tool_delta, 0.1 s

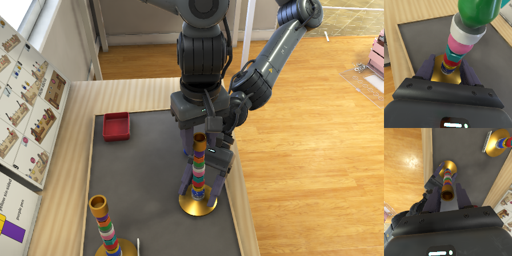R 15 526 482, 0 100 0, -92 0 -40, 38. L 14 702 477, -36 59 -72, -90 -1 44, 61. Base. Camera 738, 0 71 70, 100 0 0

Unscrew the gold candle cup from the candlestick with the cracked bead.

R499500502500500555500 L484501503500496500499 B500500500
